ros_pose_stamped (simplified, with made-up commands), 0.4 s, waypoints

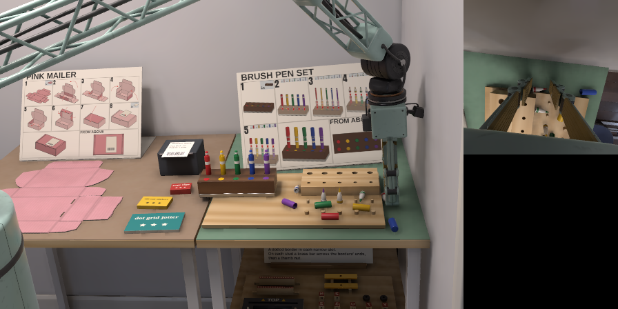R 688 -779 809, 0 -5 -100, -100 3 0, 50. Base. Camera -761 -641 1519, 91 16 -38, 14 -99 -9
pose: {position: {x: 0.6881, y: -0.7791, z: 0.8094}, orientation: {x: 0.696, y: -0.718, z: 0.016, w: 0.019}}
gripper: {position: 0.0505}
base: {forward: 0.0000, left: 0.0000, turn_left: 0.000}

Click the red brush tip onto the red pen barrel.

pose: {position: {x: 0.6887, y: -0.7796, z: 0.8055}, orientation: {x: 0.691, y: -0.723, z: 0.019, w: 0.019}}
gripper: {position: 0.0395}
base: {forward: -0.0004, left: 0.0000, turn_left: 0.000}
